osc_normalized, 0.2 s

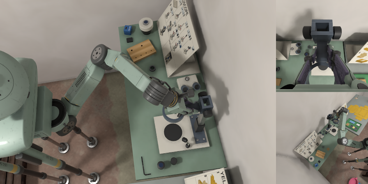R 812 -63 330, 56 1 -83, 2 -100 0, 31. Base. Camera 647 -413 1295, -4 43 -90, 99 -12 -10

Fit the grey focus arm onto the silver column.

[0.014, -0.048, -0.060, 0.000, 0.000, 0.000, 0.68, 0.000, 0.000, 0.000]
